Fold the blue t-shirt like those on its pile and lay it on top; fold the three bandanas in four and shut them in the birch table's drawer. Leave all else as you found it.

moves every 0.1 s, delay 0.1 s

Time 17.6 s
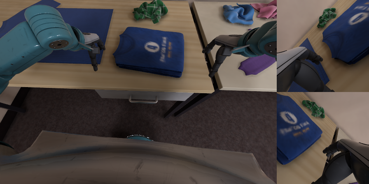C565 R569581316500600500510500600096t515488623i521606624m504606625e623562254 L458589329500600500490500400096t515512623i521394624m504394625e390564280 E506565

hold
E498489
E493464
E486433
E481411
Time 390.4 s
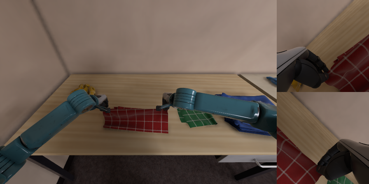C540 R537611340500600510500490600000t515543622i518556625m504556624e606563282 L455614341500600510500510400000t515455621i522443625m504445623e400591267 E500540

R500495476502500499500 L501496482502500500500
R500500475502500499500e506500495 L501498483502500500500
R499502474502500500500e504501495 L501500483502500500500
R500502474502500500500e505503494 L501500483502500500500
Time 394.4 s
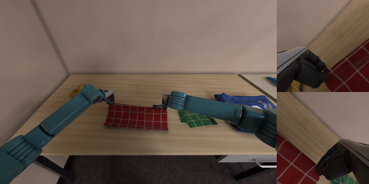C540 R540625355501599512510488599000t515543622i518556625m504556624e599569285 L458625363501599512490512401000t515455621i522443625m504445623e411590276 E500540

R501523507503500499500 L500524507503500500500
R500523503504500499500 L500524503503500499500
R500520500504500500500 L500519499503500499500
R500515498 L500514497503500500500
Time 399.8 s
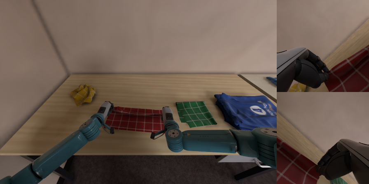C540 R539630347507579561509439579000t515543622i518557625m504556624e600581278 L457630356507579561492561421000t515455621i522443625m504445623e405605252 E500540

R503495505505500499500 L498495504506500500500
R503498507505500499500 L498498506505500499500
R502502509504500499500i502482492 L499502508504500499500
R502505510503500500500 L500504509503500500500
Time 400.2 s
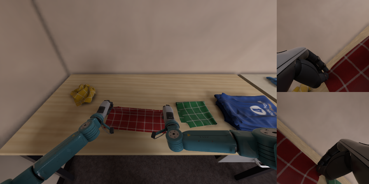C540 R540629351507575566508434574000t516543622i519557625m504555624e599581278 L457629359507575566492566425000t515455621i522443625m504445623e407607251 E500540

R502505510503500500500 L500505509503500500500
R502505510503500500500t502520491 L501505509503500500500
R501505509503500500500 L501506508503500500500
R500507506m501493497 L500507506
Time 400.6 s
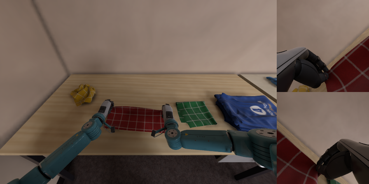C540 R541631354507572569508431572000t517544622i521557625m504554624e597583279 L457631363507572569492569428000t515455621i522443625m504445623e412609251 E500540

R500509503 L500509503
R500510501e496502502 L501509500
R499510499499500500500m500493497 L501510499499499500500
R499507498498500500500 L501508498498500500500
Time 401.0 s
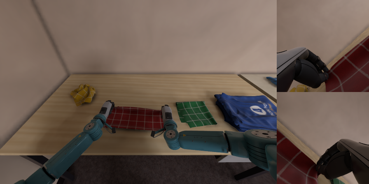C540 R541635355507573568508431572000t517543622i521557625m504554624e595584279 L458635363507573568493569428000t515455621i522443625m504445623e415610251 E500540

R499505497497500500500 L501505498497500500500
L500502498
Ri499481492
L500501500
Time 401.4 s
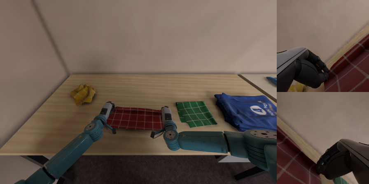C540 R540636354507574567508433574000t517543622i521557625m504553624e595584279 L458636362507574567493567426000t515455621i522443625m504445623e414610251 E500540

R500500500
Rt501521490
hold
R500500500499500500500t501519492i499483493m500495497 L500499500499500500500t503485493i498515494
R500499500497500500500t499509497i499490496m500499499 L500498500497500500500t502494499i499509498m500502500
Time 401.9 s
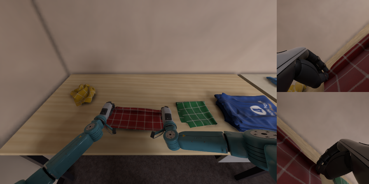C540 R540636354507574566508433574000t518543622i522556626m504552624e595584279 L458636362507575566493567426000t515455621i521443625m504445623e414610251 E500540

R500498499496500501500t498494501i499501499m500506501 L500498500496500501500t501508502i500499500m500496501
R500498499495500501500t497489502i498505500m500509502 L500499499495500501500t500512503i500496501m500494502
R501499499495500500500t497488502m500509502 L501499499495500500500t500515502i500494500m501492501
R500498500495500500500t499489501i500507500m500508500 L500498499495500500500t500512502i500493501m500493501
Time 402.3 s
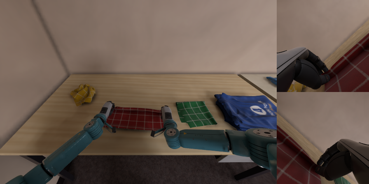C540 R540636353507579561508439579012t515534624i521561625m504561625e597582279 L458636362506579561492561421014t515468624i521439625m504439625e411607254 E500540

R500498500495500501500t500494500i500504500m500504500 L500498499495500501500t500506501
R500498499495500501500t500494500i500506500m500506500 L500498500495500501500t500505500i500495500m500495500
R500496498495500501500t500497500i500503500m500503500 L500497499495500500500i500496500m500496500e492491508
R500493497495500500500t500495500i500505500m500505500 L500492497495500500500t500504500i500495500m500495500
